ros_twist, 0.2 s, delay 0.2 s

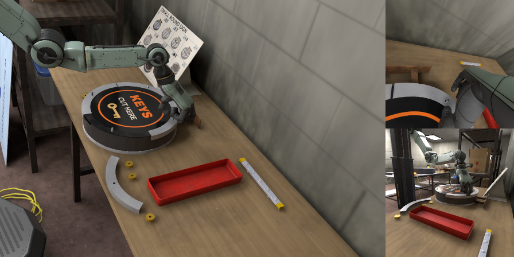R 711 -344 88, -9 12 -99, 57 -81 -15, 27, tips 22 24 129, 22 88 130, 8 53 89, -13 48 80. Base. Camera -54 -1223 908, 57 57 -59, 78 -61 16

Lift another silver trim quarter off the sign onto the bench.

twist: {linear: {x: 0.000, y: -0.003, z: -0.006}, angular: {x: 0.00, y: 0.00, z: 0.00}}
gripper: {position: 0.026}
thumb: {thumb_x: 0.000, thumb_y: 0.008, thumb_z: -0.003}
index: {index_x: 0.000, index_y: -0.005, index_z: 0.000}
middle: {middle_x: 0.000, middle_y: 0.000, middle_z: 0.000}
ring: {ring_x: 0.000, ring_y: 0.000, ring_z: 0.000}
cmd_vel: {linear: {x: 0.000, y: 0.000}, angular: {z: 0.00}}
